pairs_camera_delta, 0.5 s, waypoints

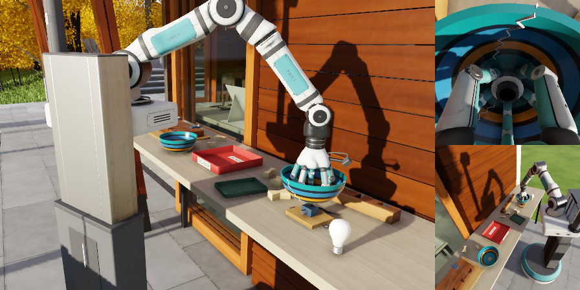R 301 148 1110, -1 96 28, -99 2 -10, 54, tips 0 -35 147, 34 -11 147, 21 28 147, -21 28 147, -33 -11 147. Base. Camera 547, 1 -96 -28

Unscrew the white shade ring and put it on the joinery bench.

position x=+0 y=+0 z=+0 rotation rx=+0.2 ry=-3.2 rz=-1.0 grip=-18 thumb thumb_x=+0 thumb_y=+13 thumb_z=-6 index index_x=-18 index_y=+5 index_z=-8 middle middle_x=-11 middle_y=-14 middle_z=-9 ring ring_x=+11 ring_y=-14 ring_z=-7 little little_x=+17 little_y=+5 little_z=-8 | base forward=+0 left=+0 turn_left=+0.0
